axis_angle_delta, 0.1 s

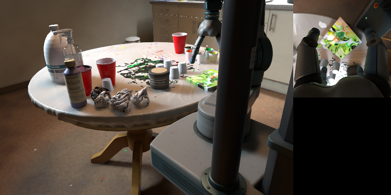R 376 -343 127, 0 0 -100, 19 98 0, 160, tips 0 -93 158, 93 0 158, 0 93 158, -93 0 158. Camera -255 487 446, 72 -53 -45, -62 -78 -7

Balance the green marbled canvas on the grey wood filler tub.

position: -0.1 -0.4 -2.4; index: 0.0 0.0 0.0; middle: 0.0 0.0 0.0; ring: 0.0 0.0 0.0
